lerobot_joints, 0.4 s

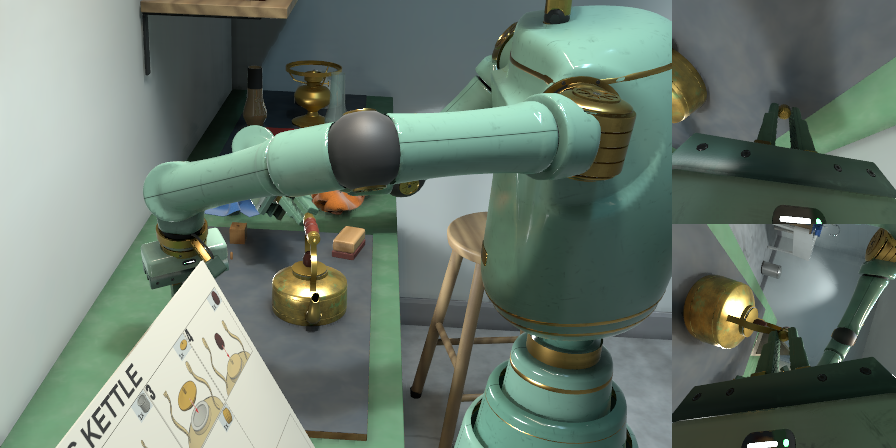R joints 47 0 -22 74 -129 126 124, 451 47 152, -50 85 -20, -49 -8 87, 14. L joints 104 31 -120 67 -81 71 123, 604 216 63, 0 -22 -97, 89 44 -10, 17. Torso joints 285. Base. Camera 361 1313 681, 3 -92 -39, -100 -5 4
{"right_j1.pos": 46.7, "right_j2.pos": 0.0, "right_j3.pos": -22.2, "right_j4.pos": 73.6, "right_j5.pos": -129.1, "right_j6.pos": 126.1, "right_j7.pos": 124.4, "right_grip.pos": 12, "left_j1.pos": 104.4, "left_j2.pos": 30.6, "left_j3.pos": -119.9, "left_j4.pos": 66.7, "left_j5.pos": -81.4, "left_j6.pos": 71.4, "left_j7.pos": 123.0, "left_grip.pos": 15, "t1.pos": 284.7, "forward.pos": 0.0, "left.pos": 0.0, "turn_left.pos": 0.0}

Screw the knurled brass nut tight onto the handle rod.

{"right_j1.pos": 46.7, "right_j2.pos": 0.0, "right_j3.pos": -22.1, "right_j4.pos": 73.7, "right_j5.pos": -129.1, "right_j6.pos": 126.1, "right_j7.pos": 124.5, "right_grip.pos": 0, "left_j1.pos": 99.8, "left_j2.pos": 52.4, "left_j3.pos": -110.8, "left_j4.pos": 88.5, "left_j5.pos": -64.8, "left_j6.pos": 56.0, "left_j7.pos": 152.4, "left_grip.pos": 0, "t1.pos": 284.2, "forward.pos": 0.1, "left.pos": -0.1, "turn_left.pos": 0.0}
